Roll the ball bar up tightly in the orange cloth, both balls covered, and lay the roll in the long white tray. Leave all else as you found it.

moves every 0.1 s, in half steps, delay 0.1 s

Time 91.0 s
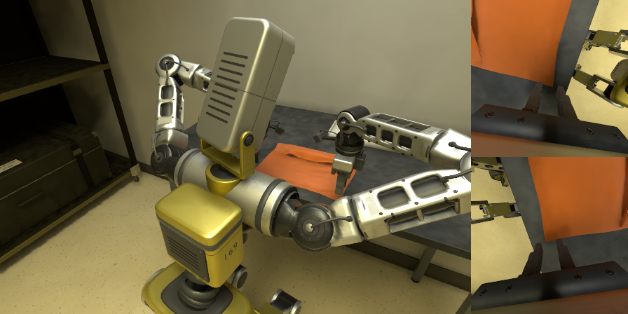C532 R567629410502600501550498587028e602568346 L509629444501600502450502414028e447555476

R492536506e503502511 L505536497
R498524501e501500504 L501522498501500498500
hold
L500502500
hold
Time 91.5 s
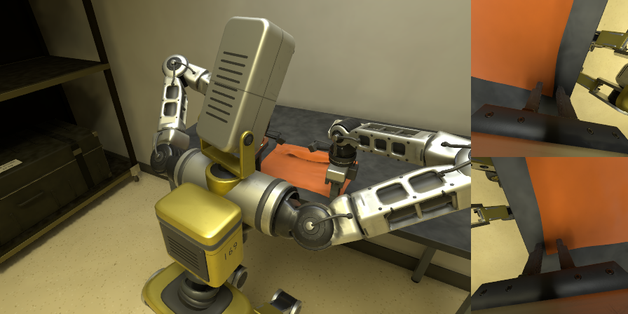C532 R566635411502600503550496586028e602568348 L509635444502600503450503414028e450556477

hold
R500502500 L500502500
R500504500
R501504502500500500493 L501502502500500500493
R503502505 L503502505
R505502506498500499488 L504500507500500500490
R505504506 L504502507500500500490
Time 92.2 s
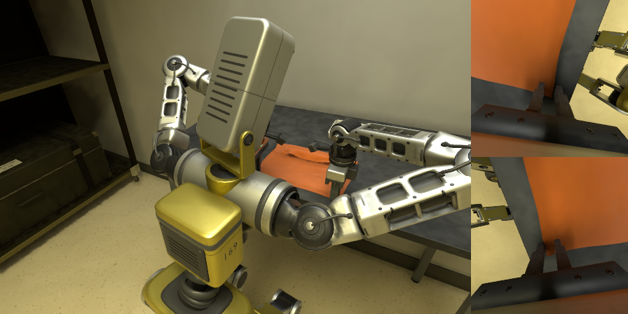C532 R567635411502600503550496586014e602568349 L510635444502600503450503414011e450556478

R504504507499500502493 L504504507500500500497
R506506508499500502493 L504502507
R504504507500500500495 L504500507500500500495
R505502506 L504500507
L503500505
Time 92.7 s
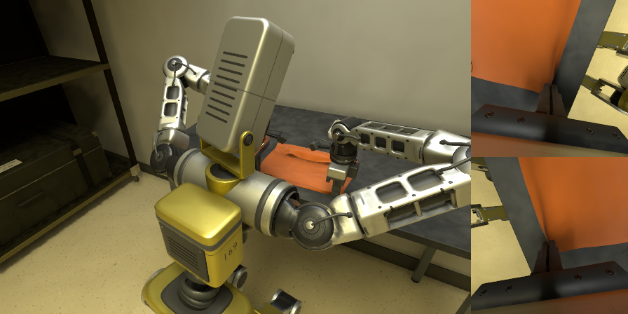C532 R568635413502600503550497587002e602568350 L511635446502600502450503414002e450557478

R501502502
hold
hold
hold
R511462513502500501500 L511458513502500501500
R521422529502500499500 L521418529502500499500
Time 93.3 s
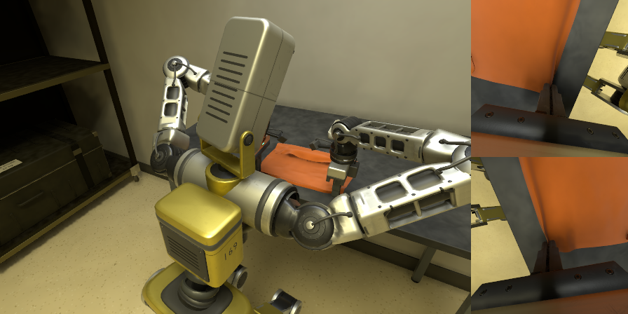C532 R568635414502600503550497587002e602568350 L511635447502600503450503414002e450557478

R526406539 L526404539502500499500
R530412546501500498500e481468524 L530412548
R536418554e478468531 L536418554
R539424561e480472540 L539424559502500501500
R543436569505500497500 L543436569505500497500
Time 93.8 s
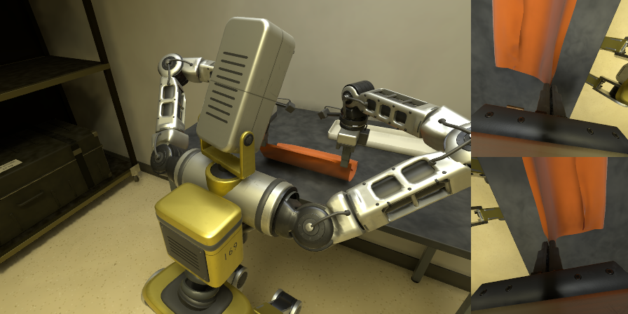C532 R575613425502600504550495586002e598561354 L518612458502600504450505414002e448554476

R547448576508500494500 L549448577507500496500e527494493
R551462581510500493500 L553462584510500495500e533496493
R556472587512500493500 L554472588513500491500
R557490591515500492500 L555490591515500492500
R555506591515500492500 L555506591515500492500
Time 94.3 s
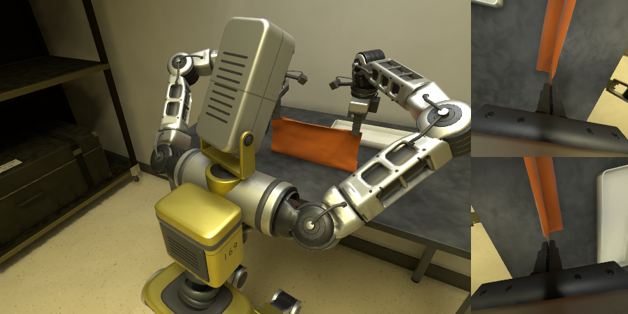C532 R588599446506599511550488586002e594558369 L531599479506599510450512414002e456554475

R554522588513500491500 L554524588515500492500
R550536585513500491500e491520554 L550538585515500492500
R545554575515500490500 L546554578515500492500
R540564564515502492500 L539564565513500491500
R532566549512500493500 L530566548510500493500
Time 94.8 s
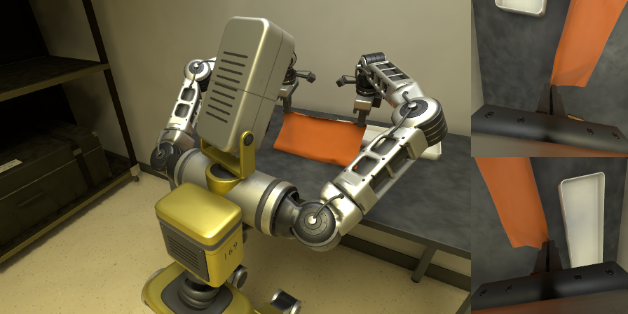C532 R602608470514596524548473583002e592565387 L546607503513596523451527417002e468563479

R521562535508500494500 L522564533510500495500e510522509
R510560517507500496500 L510562515507500496500e502516509
R502562501505500497500 L502562501505500497500e493514510
R496564491 L494562492
R491560487500500500518 L491560487501500498518
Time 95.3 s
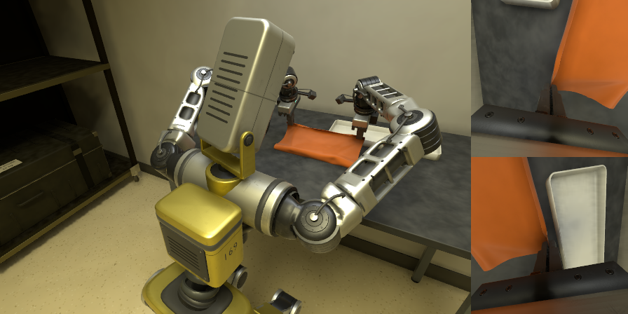C532 R606625476517594529547466582002e595572387 L549624509517594530452534419002e469568482

R495536490 L493538490
R497512495
L501500498
hold
hold
hold
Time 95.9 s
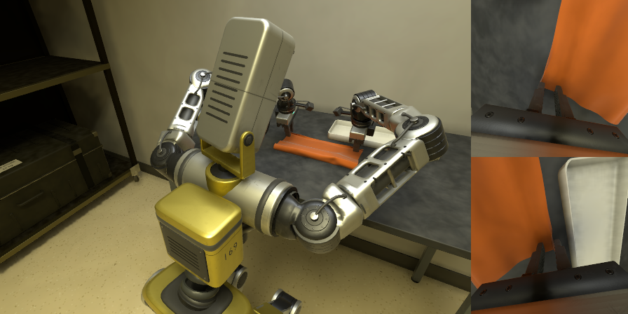C532 R605632474517594529547466582020e597573386 L548631507518594530453534419020e467569483

R501466498 L501466498
R502432494500500500508 L503434490499500502508
R501426473495500503500 L509436467493500504500
R504442449487500509514 L517460442485500508510
R509450432482500511500 L522476423482500511500
